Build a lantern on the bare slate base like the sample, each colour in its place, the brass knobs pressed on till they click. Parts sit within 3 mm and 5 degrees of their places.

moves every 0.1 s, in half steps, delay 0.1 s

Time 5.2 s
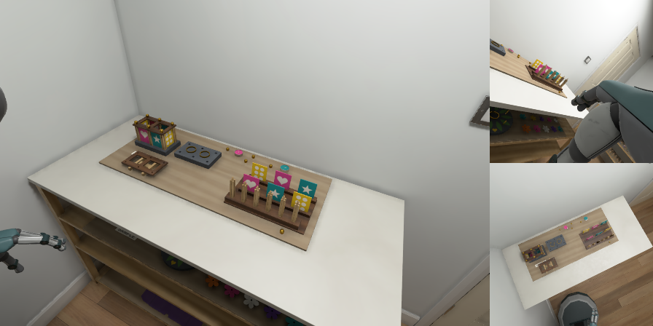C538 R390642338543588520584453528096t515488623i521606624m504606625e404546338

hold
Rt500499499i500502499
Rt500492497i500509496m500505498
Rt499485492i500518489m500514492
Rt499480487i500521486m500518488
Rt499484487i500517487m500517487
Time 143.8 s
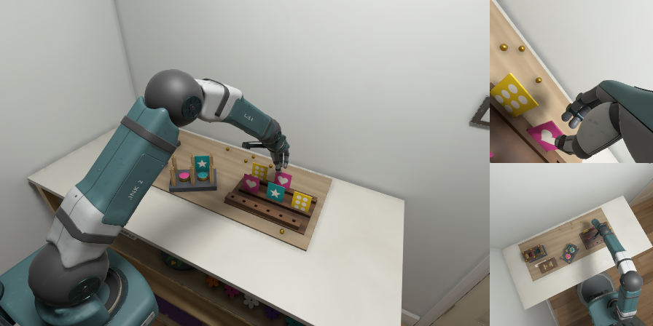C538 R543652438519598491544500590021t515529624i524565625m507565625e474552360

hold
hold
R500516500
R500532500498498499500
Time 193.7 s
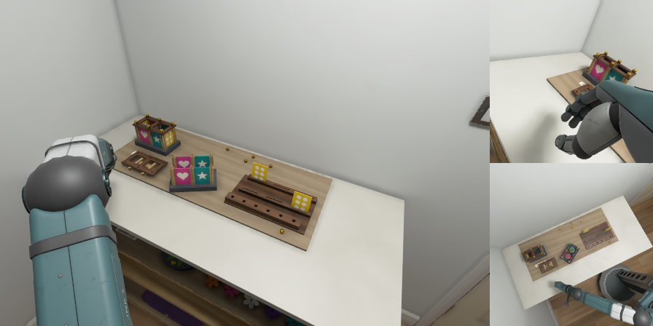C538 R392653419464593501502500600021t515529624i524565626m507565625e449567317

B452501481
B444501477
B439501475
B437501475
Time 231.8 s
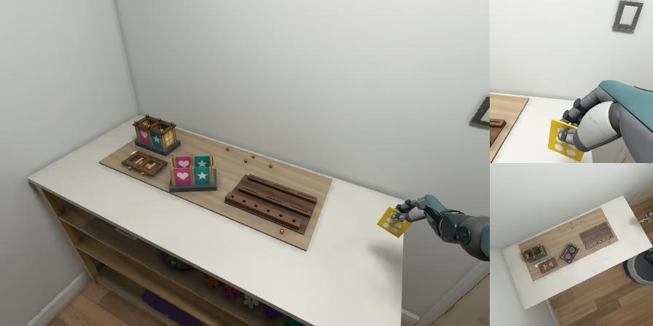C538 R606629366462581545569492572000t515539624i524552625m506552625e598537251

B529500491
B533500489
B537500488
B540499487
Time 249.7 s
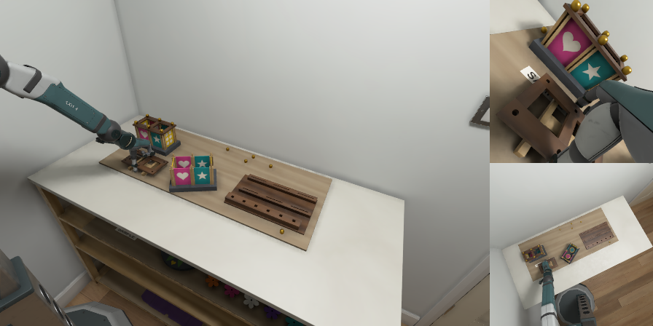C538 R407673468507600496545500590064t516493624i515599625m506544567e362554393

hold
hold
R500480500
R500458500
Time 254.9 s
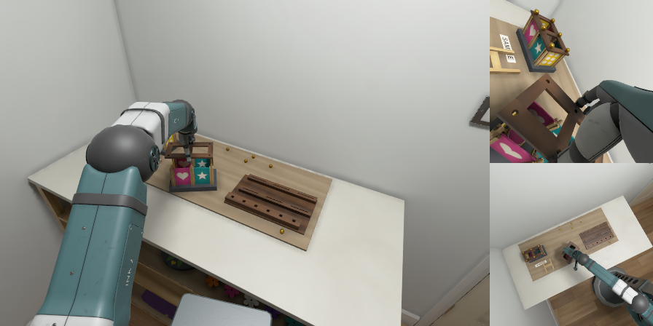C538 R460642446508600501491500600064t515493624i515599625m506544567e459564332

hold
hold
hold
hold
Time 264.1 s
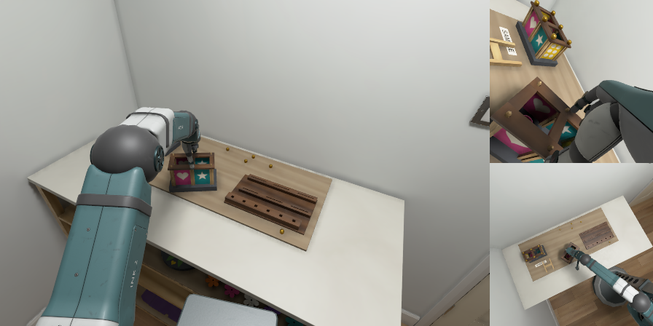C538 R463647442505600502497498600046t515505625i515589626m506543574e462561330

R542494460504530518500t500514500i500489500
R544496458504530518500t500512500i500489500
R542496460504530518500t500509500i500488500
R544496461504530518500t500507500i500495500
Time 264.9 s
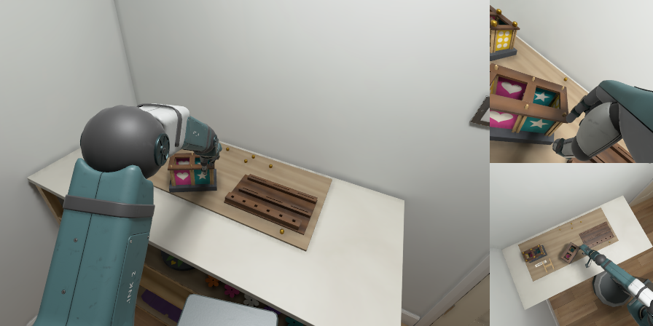C538 R478645427483598510538497592018t515523625i515569626m506543574e468549319

R541526461505530517500t500502500m500500501
R537538463505528517500m500500501
R525550474504518511500
R516550487501510506500
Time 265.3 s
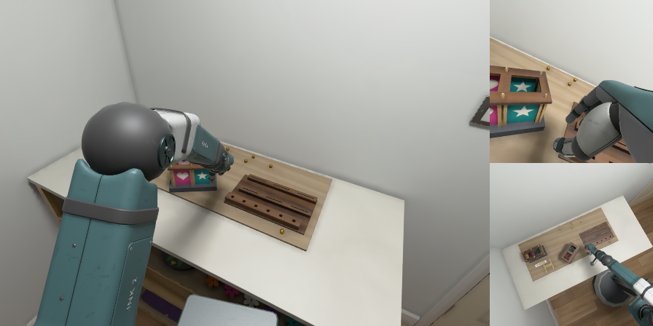C538 R486649419474595519557499582016t515525625i516568626m506543574e471546316

R507534495
hold
R501500498
hold
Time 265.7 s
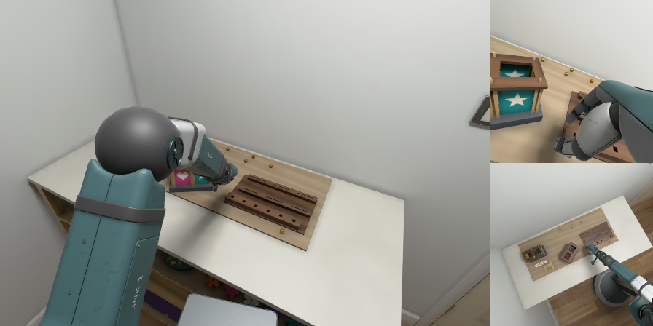C538 R488656418473594520561501579016t515525625i516568626m506543574e472549318

hold
B503500494
B509500484
B517500472
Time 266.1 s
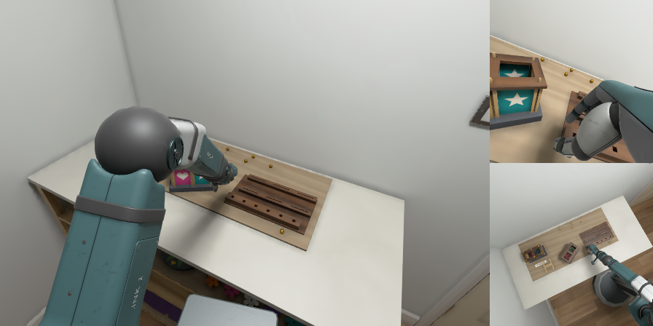C538 R488656417473594520561501579016t515525625i516568626m506543574e472549318

R500500500 B524499461
B530499451
R503500500 B536498442
B540498435
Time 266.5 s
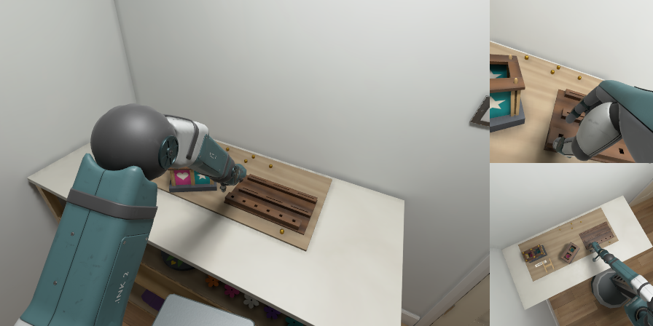C538 R497656417475594523569501572016t515525625i516568626m506543574e470549320

B544497427
B547497423
R503500500 B549496420
B549496419
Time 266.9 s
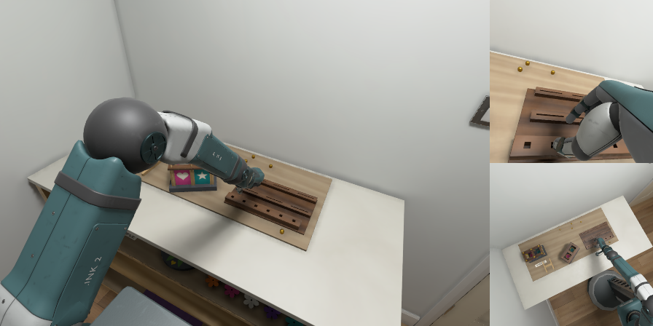C538 R514656414481594528584501554016t515525625i516568626m506543574e465549326

B549496418
R500500500 B548496422
B546497425
B543497431
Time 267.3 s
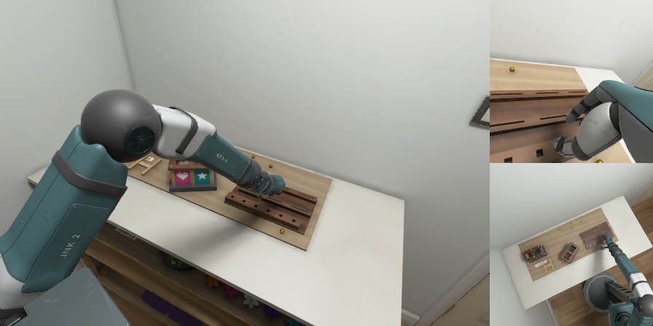C538 R528656407488594531594501535016t515525625i516568626m506543574e462549331

B538497437
B533498445
R500500500 B528498456
B522499466
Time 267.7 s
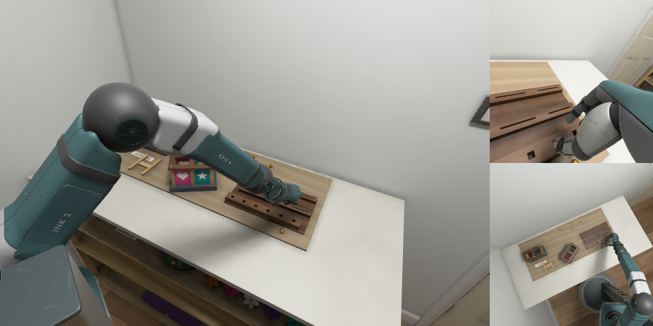C538 R540656398494594533599501517016t515525625i516568626m506543574e461549336

B515499476
R500500500 B507499488
R500500500
hold
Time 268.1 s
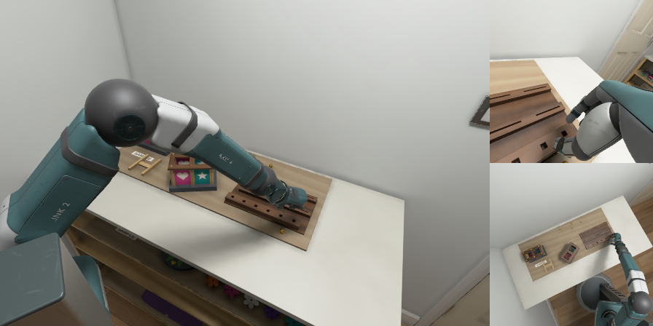C538 R543656395496594533600501510016t515525625i516568626m506543574e460549339

hold
hold
R500502497 B500500500
R496514486500502500500
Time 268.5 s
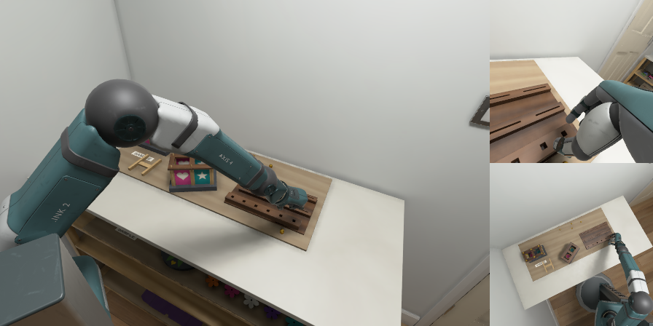C538 R543656395496594533600501510016t515525625i516568626m506543574e460549339

R493528474500504500500
R491542460500506500500
R489548453501508498500
R490544459
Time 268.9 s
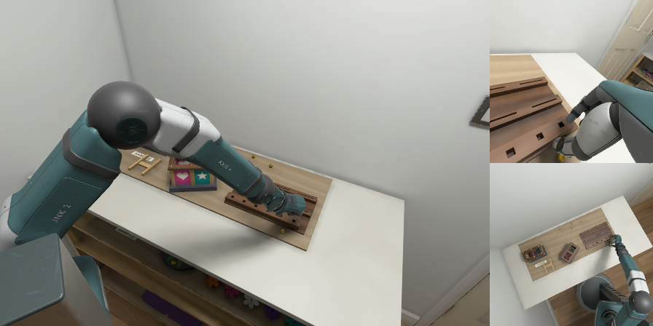C538 R542663389497594534600500507016t515525625i516568626m506543574e462550338

R492534468500504500500
R496518482
R501506493500502500500
hold
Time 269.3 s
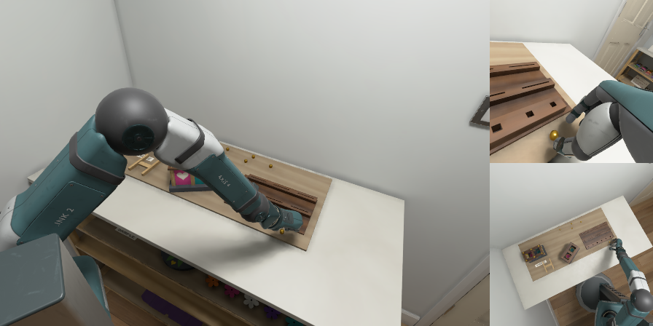C538 R540669384499594534600500504016t515525625i516568626m506543574e464551337

R500500500
R499502502
R498512512500498500500
R498524519500496500500
R499530517
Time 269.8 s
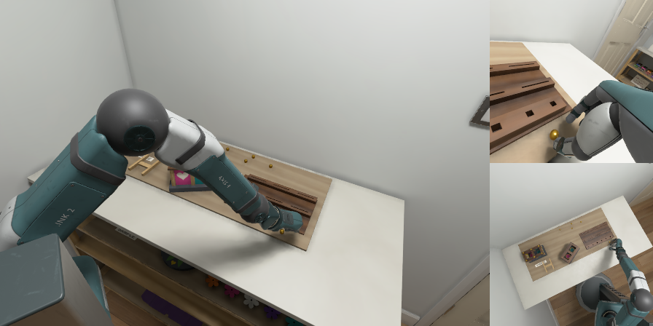C538 R540670385498594534600500504016t515525625i516568626m506543574e464552338

R500528510
R500518503
R500508500
hold
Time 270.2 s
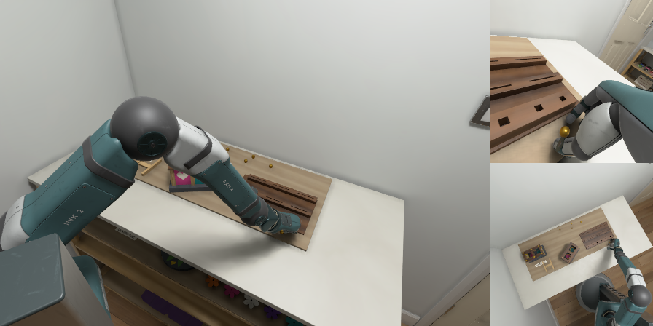C538 R540675387498594534600500506016t515525625i516568626m506543574e467556340

Rt500506500i500494500
hold
Rt500506500i500494500
Rt500505500i500494500
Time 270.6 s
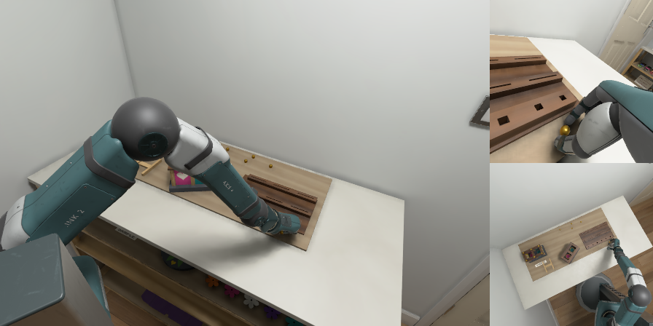C538 R540675387498594534600500506008t515530625i516563626m506543574e467556340

Rt500505500i501494500
Rt500505500i501493500
Rt500503499i500495499
Rt501507497i501492496m500500497
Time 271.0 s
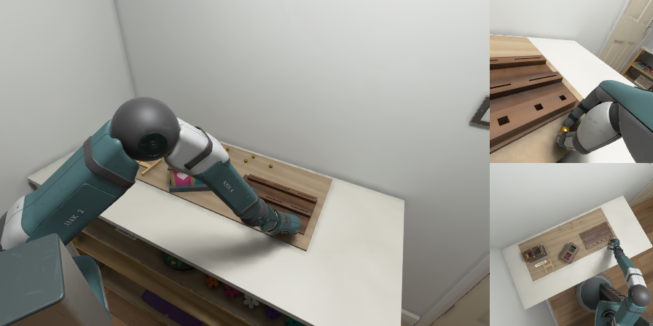C538 R540675387498594534600500506003t515533625i516559627m506543574e467556340

Rt501509497i501492496
Rt501511497i502491497m500500497
Rm500500497
Rm500500497
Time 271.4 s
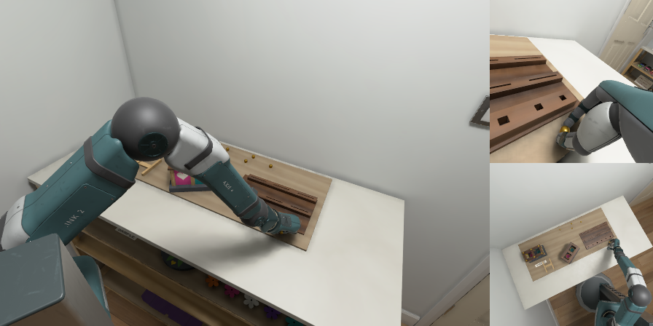C538 R540675387498594534600500506002t515533624i516558625m506544572e467556340

hold
R499496502t501509498i501490497m500500497
R496484505500498500500
R488468511m500500497
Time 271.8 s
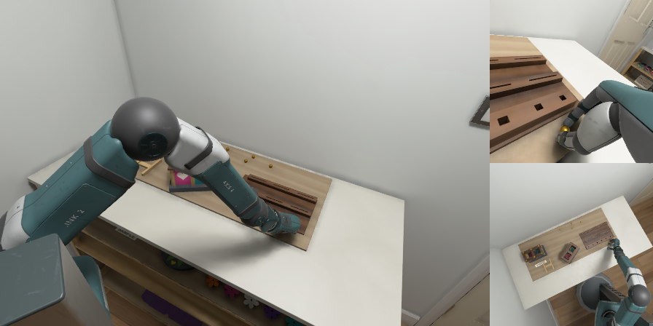C538 R540675387498594534600500506002t515534624i516559626m506544568e467556340

R470460532500492500500
R451456556500486500500t502510497m500500497
R438460571499482502500
R433464575499480502500
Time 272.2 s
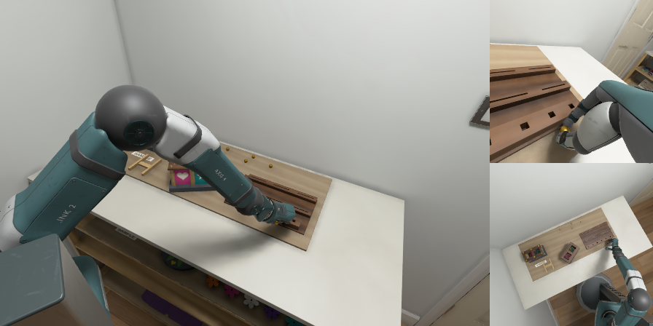C538 R534668393496594534599500511002t515534625i516558626m506544565e461551341

R429466577500480500500m500501499
R429464579500480500500
R429464579502480501500
R429466579502480501500
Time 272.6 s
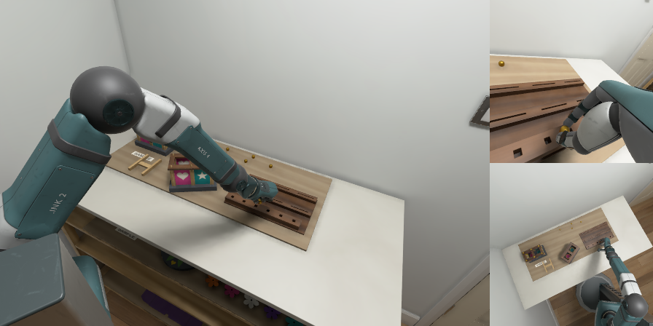C538 R520660408491594533597500525003t515534625i516558626m507545563e452546344

R428466578502480501500
R427464580500480500500
R428464581500480500500
R428464581500480500500
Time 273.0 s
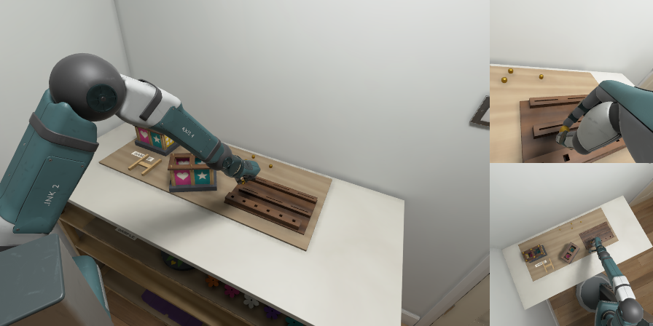C538 R504652426486594531592500540003t515534625i516558626m507545563e443542348

R427466580502482501500
R428466578502482501500
R428466578500482500500
R429468577500482500500
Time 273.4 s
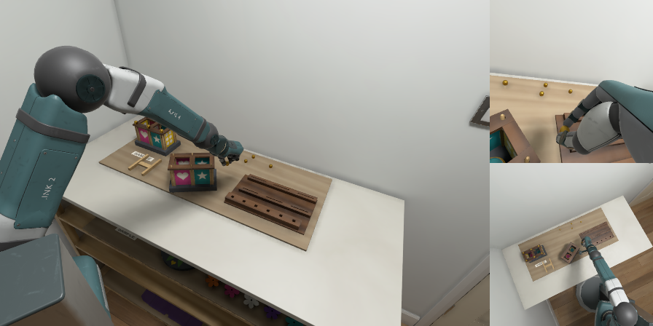C538 R490645442482594529585500552003t515534625i516558626m507545563e437542352

R437478570500484500500
R448492556500488500500
R468512534
R486524514502498501500
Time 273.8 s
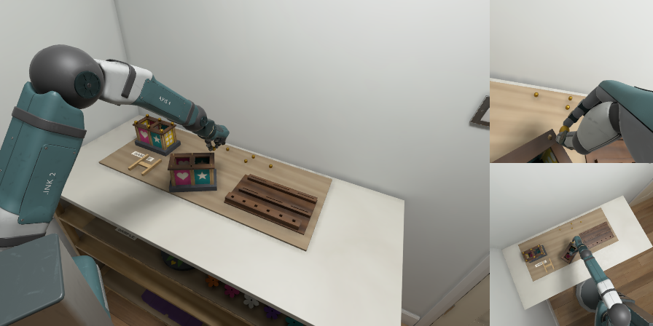C538 R478642455479594526579501561003t515534625i516558626m507545563e434544357

R495518503
R497508500
hold
R500500500
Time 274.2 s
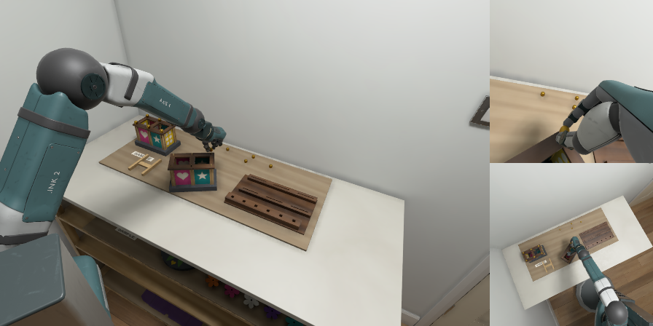C538 R477645455479594527579501561003t515534625i516558626m507545563e434545358

hold
R501502498
R501504496t503509497
R502504497
R501504498
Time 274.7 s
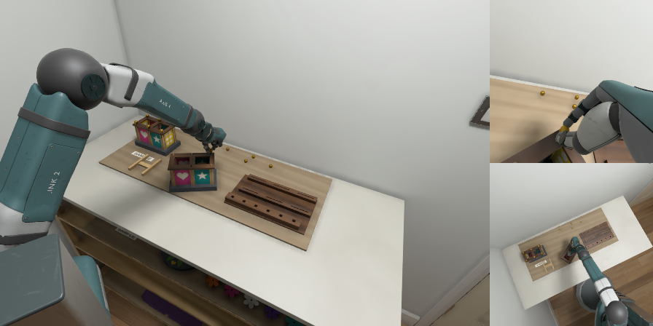C538 R477645455479594527579501561003t516534624i516558626m507545563e434545358

R500506500
R500508500
R500508500
R500508500
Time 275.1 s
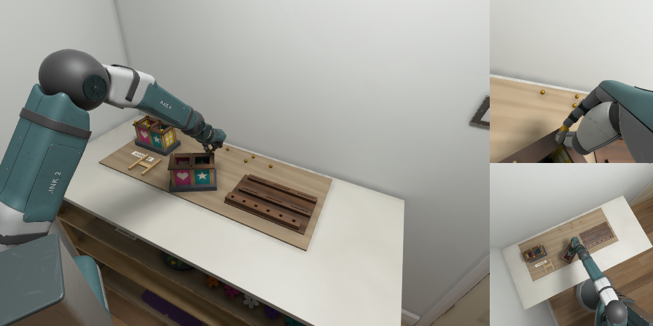C538 R477647455479594527579500561003t517534624i516558626m507545563e434545358

R500506500
R500504500
hold
hold
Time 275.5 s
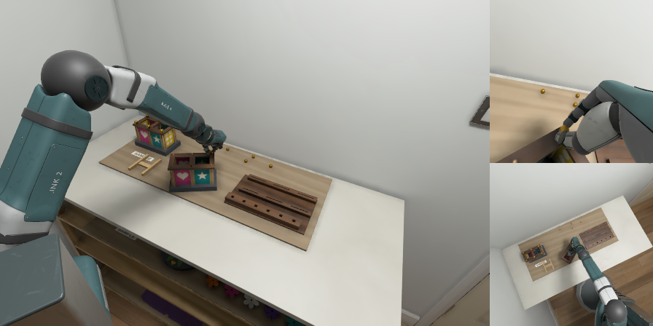C538 R477648455479594527579500561003t517534624i516558626m507545563e435546359

hold
Rt500505499i500495499
Rt499500500i500499500
Rt500498500i500502500
Rt500496500i500504500
Rt500493500i499509499m500500502
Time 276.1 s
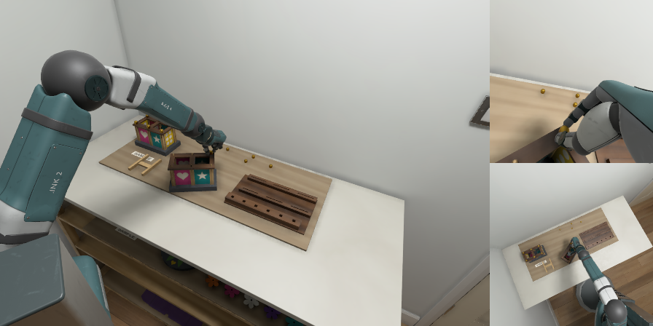C538 R477648455479594527579500561005t516532625i516560626m507545563e435546359

Ri499507499m500499505
Rt499498500m500499504
Ri500501500m500499506
Ri500499500m500500505
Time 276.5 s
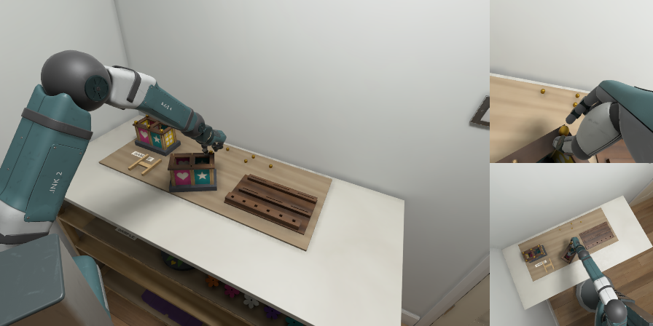C538 R477648455479594527579500561014t516526625i515568625m507544567e435546359

Ri500499500m500500505
Rm500500502
Rm500500502
hold
R500492500
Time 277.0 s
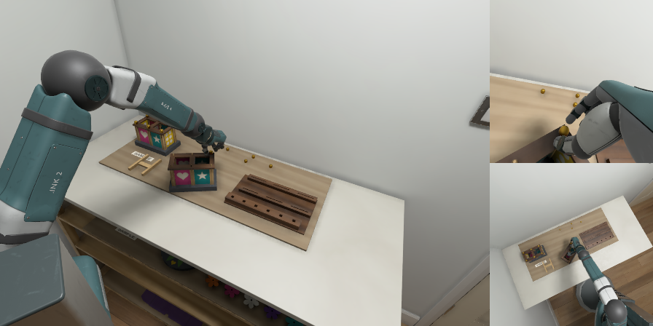C538 R477648455479594527579500561013t516527625i515567625m507543573e435546359

R500476500
R512466502500502500500t500498500i500501500
R532470505503508502500
R558490510506514502500
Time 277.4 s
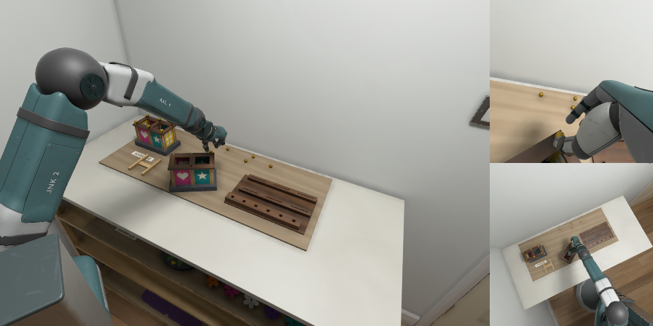C538 R479643455479594527580500560014t515526625i515568625m507543574e434544357

R580518515509520505500
R593536518509522505500
R598546519512522504500
R599550517512522504500
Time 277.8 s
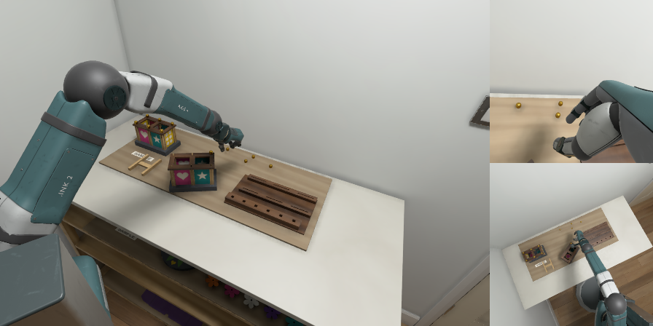C538 R495647459480591535588500548016t515525625i515568625m507543574e441550361

R597552516512522504500
R597550516512520504500
R599550517513520503500
R599550517513520503500
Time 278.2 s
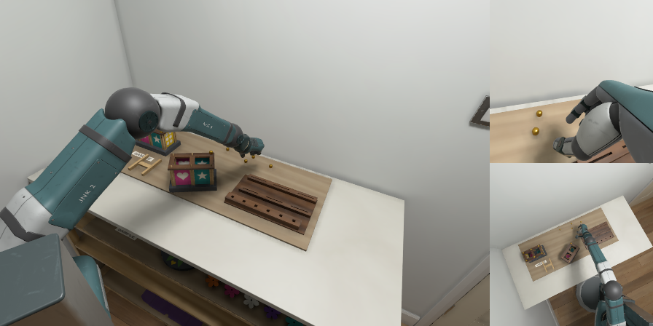C538 R515657464483588545594500534016t515525625i515568625m507543574e451564367

R600552515513520503500
R588546514512518502500
R571538510509514502500
R546524506507508501500
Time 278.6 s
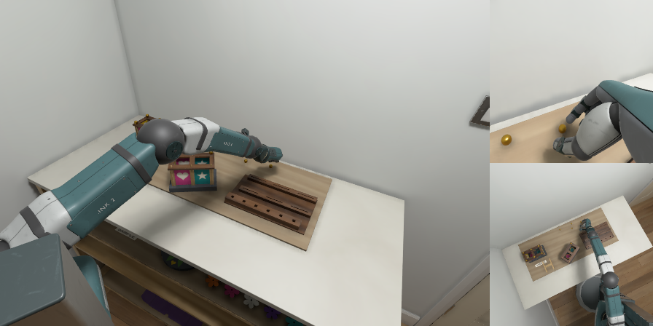C538 R534667468487583554598500522016t515525625i515568625m507543574e461582370

R523510500
hold
R501500498500500500500
hold
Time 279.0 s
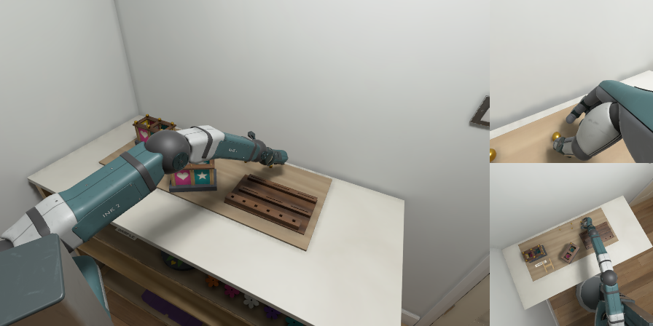C538 R538669468489582556598500519016t515525625i515568625m507543574e463589371

R500500500
R498506506
R496516518
R497528523502498501500
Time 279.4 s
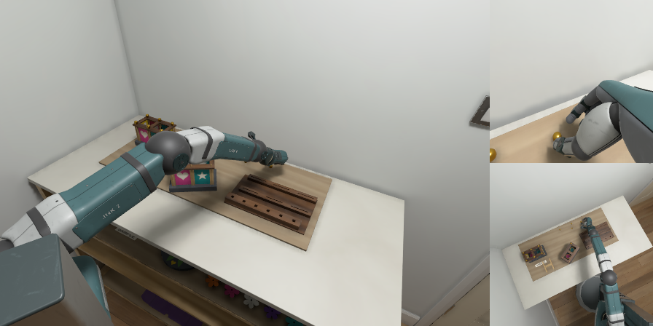C538 R538671470488582556598500520016t515525625i515568625m507543574e463592372

R498532516
R499526507
hold
R500504500
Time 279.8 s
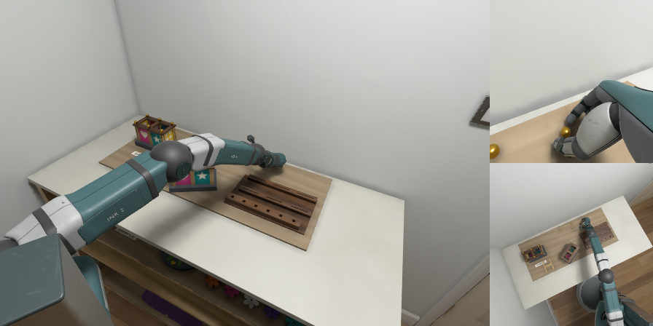C538 R538676472488582556598501520016t515525625i515568625m507543574e464598373

hold
Rt500506500i500495500
hold
Rt499506500i500495500
Rt499505500i500494500
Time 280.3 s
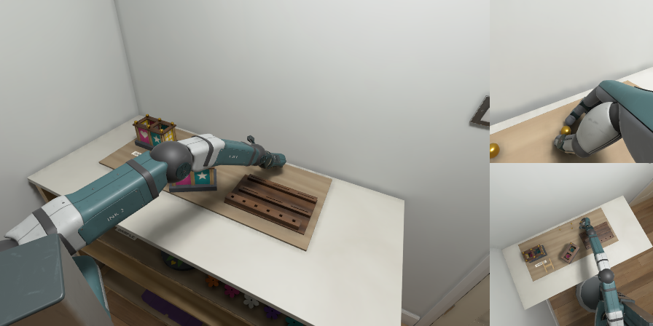C538 R538676472488582556598501520009t516530625i515564626m507543574e464598373

Rt499505500i500495500
Rt500506500i501494500
Rt500502499i501498499
Rt500506498i501494498m500500499
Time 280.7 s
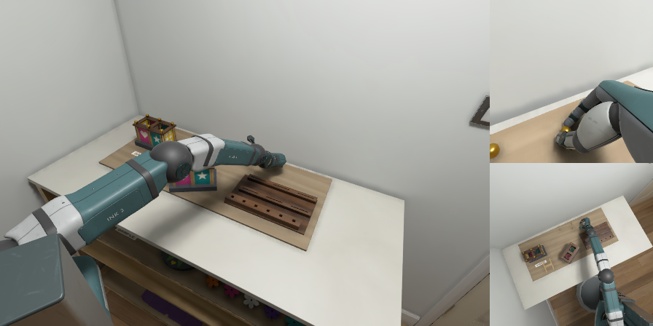C538 R538675472488582556598501520003t516533625i516560626m507543574e464598373

Rt500509497i501491497m500500497
hold
Rm500500497
Rt500506498i501495498m500500497
Rt500504499i501496499m500500497
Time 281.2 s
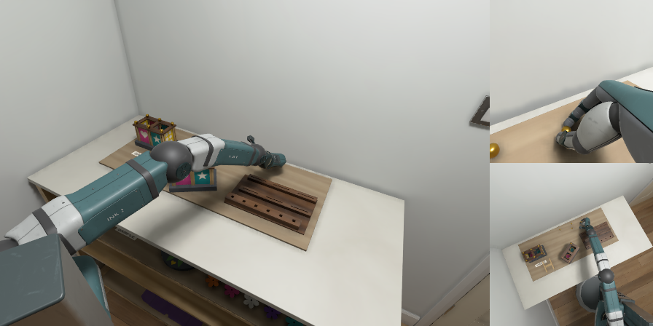C538 R538676472488582556598501520002t516534625i516559625m507544570e464598373

Rm500500497
hold
R496490499
R491474498
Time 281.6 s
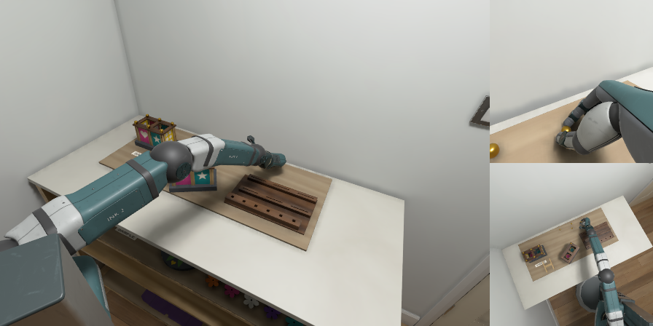C538 R537675472488582556598501520003t516533625i516559626m507544567e464597373

R472456493501496498500
R443446485500494500500t500505499m500500501
R418442481500492500500
R405444478500490500500
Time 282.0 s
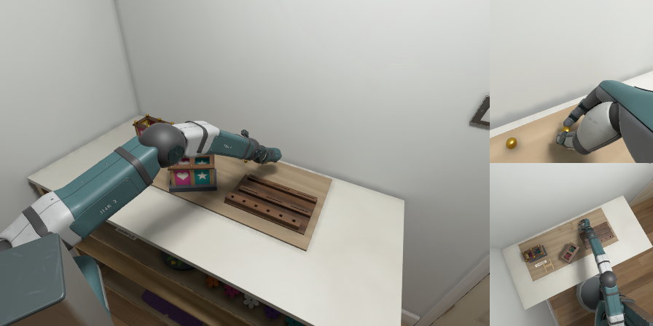C538 R530666470487582556597500522003t515533625i516559626m507544567e461585372

R401448477499490502500t501506498i500495498
R399450479499490502500t501507498i500494498m500500499
R398450480499488502500t501508498i501493498m500501498
R397448479499488502500i501492498m500500497
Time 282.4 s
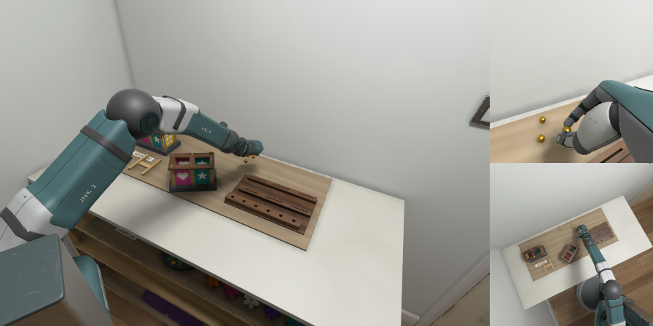C538 R510656465484582555596500529002t515534624i516559625m507544567e451565367

R397448479499488502500t501508498m500500497
R397448479500488500500m500501497
R398450480500486500500
R398450480497486500500
